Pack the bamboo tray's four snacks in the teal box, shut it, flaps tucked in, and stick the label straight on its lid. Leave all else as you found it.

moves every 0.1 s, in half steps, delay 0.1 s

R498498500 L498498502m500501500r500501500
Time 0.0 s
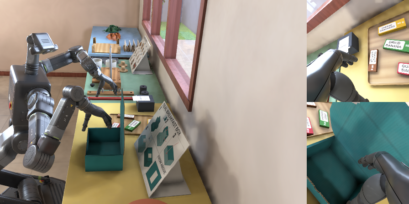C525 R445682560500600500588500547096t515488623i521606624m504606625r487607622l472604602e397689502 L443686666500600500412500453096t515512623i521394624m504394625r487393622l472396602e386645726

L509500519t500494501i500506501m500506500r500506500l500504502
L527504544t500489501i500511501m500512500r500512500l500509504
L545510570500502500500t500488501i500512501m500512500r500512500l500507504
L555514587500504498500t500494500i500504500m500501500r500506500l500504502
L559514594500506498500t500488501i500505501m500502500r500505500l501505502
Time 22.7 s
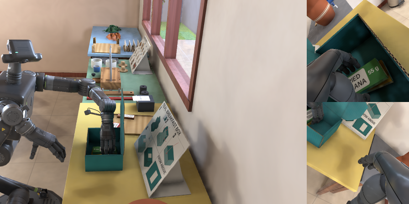C525 R408682497500600500599500514096t515488623i521606624m504606625r487607622l472604602e343689459 L453721573500600500486500599060t515491625i521416626m504416625r487416621l472413609e413676664

L487440522502482498500e498454529
L480420539505472495500t500499500e493434546
L474416553507466495500e486426555
L471424563509462493500
L474436569509460493500
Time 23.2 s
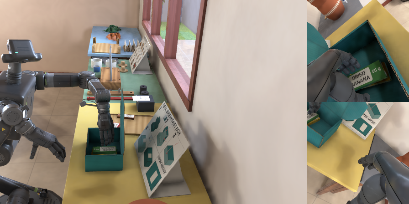C525 R408682497500600500599500514096t515488623i521606624m504606625r487607622l472604602e343689459 L449706581503600504467497594060t515491625i521416626m504416625r487415621l472413609e410661676

L477448574509460493500
L479460578507460493500
L480472582505460493500
L484482585503460493500e463478560
L491494588499460496500e459486561
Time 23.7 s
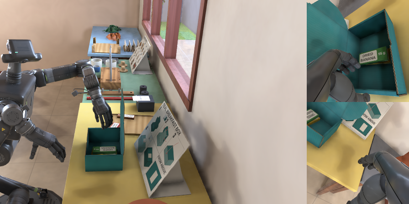C525 R408682497500600500599500514096t515488623i521606624m504606625r487607622l472604602e343689459 L444696600507599511437496577060t515491625i521416626m504416625r487415621l472413609e402652691

L496502592498460498500e455494563
L502512593494460499500
L510520594492460499500
L520530594488462502500
L530536593488462504500
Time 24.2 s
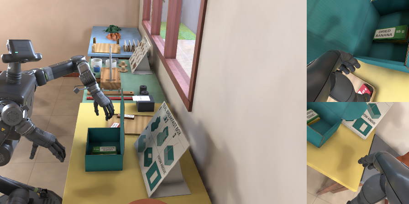C525 R408682497500600500599500514096t515488623i521606624m504606625r487607622l472604602e343689459 L445698622505600508414500551060t515491625i521416626m504416625r487415621l472413609e391655706

L544544590489462506500
L555548585491466505500e475526524
L556550564492476503500e488522512
L551544543496484501500
L532528522
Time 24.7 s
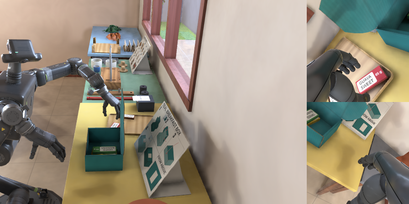C525 R408682497500600500599500514096t515488623i521606624m504606625r487607622l472604602e343689459 L456710641500600501404500527060t515491625i521416626m504416625r487415621l472413609e386662711

L513510508
hold
hold
L496522501t500499500i500501500m500501500r500501500l500501500
L496544501t500496500i500502500
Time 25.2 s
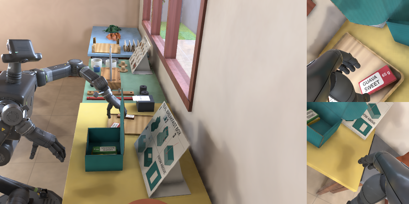C525 R408682497500600500599500514096t515488623i521606624m504606625r487607622l472604602e343689459 L460713643500600500403500525060t515491625i521416626m504416625r487415621l472413609e386663711

L496554501t500499500i500501500l500501500
L498546502t500495500i500502500m500502500r500501500
L498538500t500501500i500500499m500501500
L498528500
L498516500i500499500
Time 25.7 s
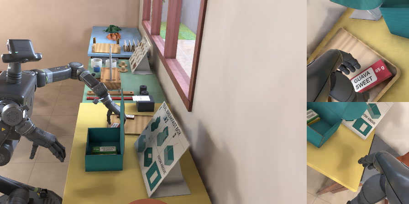C525 R408682497500600500599500514096t515488623i521606624m504606625r487607622l472604602e343689459 L459724642500600500403500525055t515488625i521418625m504417625r487417621l472415609e386669710

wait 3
Lm500499500
L498500502
hold
hold
Lt500495500i500506500m500506500r500506500l500505500
Lt500489500i500511500m500511500r500511500l500510500
Lt500489500i500512500m500512500r500512500l500511500
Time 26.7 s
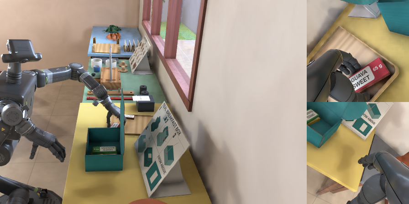C525 R408682497500600500599500514096t515488623i521606624m504606625r487607622l472604602e343689459 L459725642500600500403500525052t515487625i521420625m504420625r487420621l472418610e386669710

Lt500489500i500512500m500512500r500512500l500511500
L500502500t500500499i500501500m500502500r500505500l500504500
Lt501492498i500502499r500501500l500503500
Lt501482496i500505498m500501498r500502499
Lt502476495i500509498m500503499
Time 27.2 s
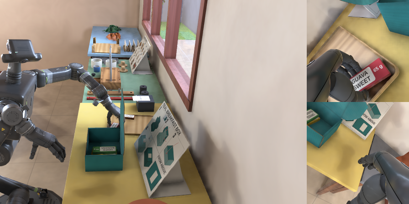C525 R408682497500600500599500514096t515488623i521606624m504606625r487607622l472604602e343689459 L459725642500600500403500525039t515482624i521429625m504429625r487430622l472430610e386669710

L496490501500498500500t501478495m500504498
L493470497500496500500t501478495i500512498m501506499l500502500
L484442486500492498500r501503499e502470500
L470422472501488494500t500479495e507460495
L457414456503482491500e516458485
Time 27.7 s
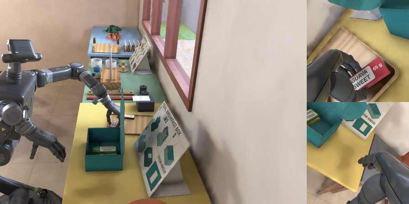C525 R408682497500600500599500514096t515488623i521606624m504606625r487607622l472604602e343689459 L457719641501600500402501521037t516480624i521428626m504429625r487429622l472432610e386665710

L451416441502478490500e530460471
L451422427502474490500e546458455
L455432416502474490500e561458432
L465440404501476492500e569454409
L474452397499478496500
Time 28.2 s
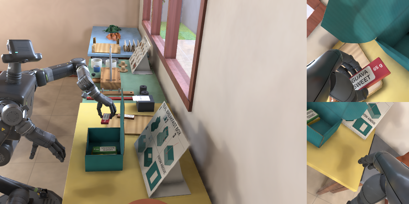C525 R408682497500600500599500514096t515488623i521606624m504606625r487607622l472604602e343689459 L446700624510599503400510502037t516480624i522428626m504429625r488429621l472432610e398655698

L488468393498480500500
L499486389497484505500
L510506391497490507500e548496386
L520524392495494509500e540510387
L527540399496496511500e531522396
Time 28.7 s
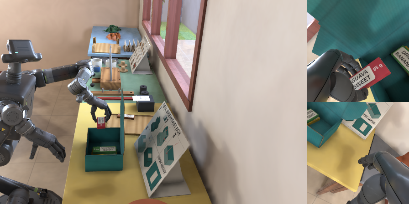C525 R408682497500600500599500514096t515488623i521606624m504606625r487607622l472604602e343689459 L446696597507600503401507488037t516480624i522428626m504429625r488429621l472432610e411652670

L533556408496496511500e524534405
L531562425497498507500
L526562444497500505500
L517546465
L508522487
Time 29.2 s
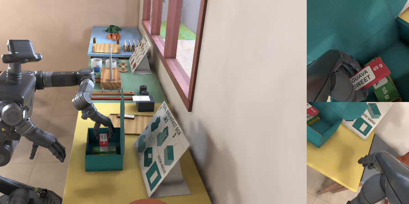C525 R408682497500600500599500514096t515488623i521606624m504606625r487607622l472604602e343689459 L453710577499600501401499486037t516480624i522428626m504429625r488429621l472432610e415660652

hold
hold
hold
L498514502
L498528502
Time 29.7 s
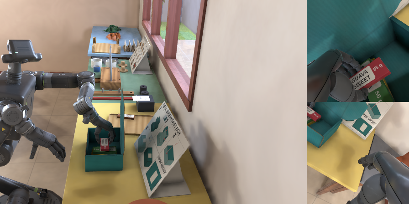C525 R408682497500600500599500514096t515488623i521606624m504606625r487607622l472604602e343689459 L453712576500600500401500486037t516480624i522428626m504429625r488429621l472432610e415661652

L498532502
L498522500
L498510500e500516498
hold
L498500502
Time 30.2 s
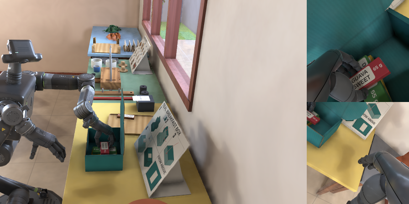C525 R408682497500600500599500514096t515488623i521606624m504606625r487607622l472604602e343689459 L453718576500600500401500486037t516480624i522428626m504429625r488429621l472432610e416665652

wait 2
Lt499489498i499506499m500503499r500501500
Lt500499500i500500501m500501500r500501500
Lt500501500i500499500m500499500r500499500l500499500
Lt500501500i500498500m500498500r500498500l500498500
Lt500501500i500497500m500497500r500497500l500497500
Lt500502500i500496500m500497500r500497500l500496500
